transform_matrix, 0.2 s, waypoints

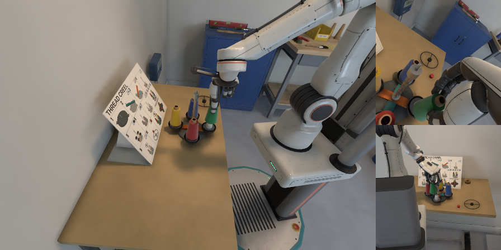R 363 -172 191, 0 3 -100, -36 -93 -3, 34, tips 21 39 177, 33 94 178, 8 94 178, -14 60 80, -31 59 72. Base. Camera 634 458 666, -18 -72 -66, -98 18 8
matrix: 0.934 -0.358 0.003 0.363 -0.358 -0.933 0.031 -0.172 -0.008 -0.030 -1.000 0.191; gripper: 0.034; thumb: 0.021 0.039 0.177; index: 0.033 0.094 0.178; middle: 0.008 0.094 0.178; ring: -0.014 0.060 0.080; little: -0.031 0.059 0.072
base: 0.000 0.000 0.000

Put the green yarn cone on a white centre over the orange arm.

matrix: 0.938 -0.346 0.000 0.357 -0.346 -0.938 0.011 -0.194 -0.004 -0.011 -1.000 0.186; gripper: 0.019; thumb: 0.022 0.055 0.173; index: 0.032 0.086 0.176; middle: 0.008 0.085 0.175; ring: -0.014 0.061 0.079; little: -0.030 0.059 0.073
